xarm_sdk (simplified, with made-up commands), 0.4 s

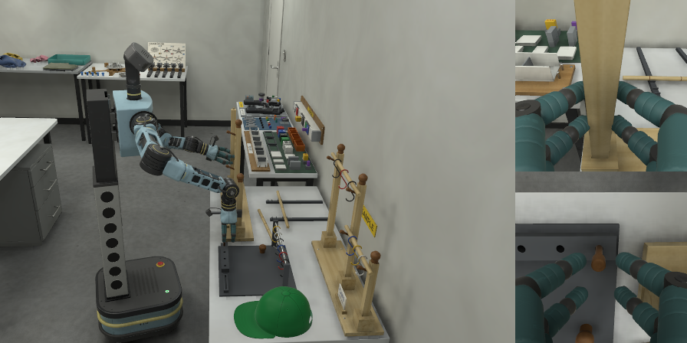R 341 -538 62, 1 0 -100, 24 97 0, 25, tips 19 -21 131, 19 21 131, -19 21 131, -19 -21 131. L 509 -8 174, 92 -21 -33, -23 -97 0, 17, tips 19 16 129, 19 -17 130, -19 -17 130, -19 16 131. Base. Camera -102 -2004 1060, 32 85 -42, 94 -33 5
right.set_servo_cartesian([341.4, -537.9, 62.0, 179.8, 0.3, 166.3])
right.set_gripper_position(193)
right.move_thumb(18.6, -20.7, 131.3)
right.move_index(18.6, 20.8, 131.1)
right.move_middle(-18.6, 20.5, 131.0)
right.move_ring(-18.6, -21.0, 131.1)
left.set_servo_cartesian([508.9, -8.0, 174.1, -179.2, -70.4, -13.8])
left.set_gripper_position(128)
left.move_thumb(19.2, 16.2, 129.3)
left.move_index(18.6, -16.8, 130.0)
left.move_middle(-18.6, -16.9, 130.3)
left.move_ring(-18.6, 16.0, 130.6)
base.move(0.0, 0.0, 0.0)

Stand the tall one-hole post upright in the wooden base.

right.set_servo_cartesian([343.1, -538.3, 61.2, 179.9, 0.2, 166.3])
right.set_gripper_position(196)
right.move_thumb(18.6, -21.0, 131.6)
right.move_index(18.6, 21.4, 130.6)
right.move_middle(-18.6, 21.3, 130.7)
right.move_ring(-18.6, -21.3, 131.6)
left.set_servo_cartesian([510.3, -8.4, 173.4, -178.4, -70.1, -14.6])
left.set_gripper_position(16)
left.move_thumb(18.9, -11.6, 113.4)
left.move_index(18.6, 25.4, 99.9)
left.move_middle(-18.6, 26.2, 99.3)
left.move_ring(-18.6, -27.8, 97.8)
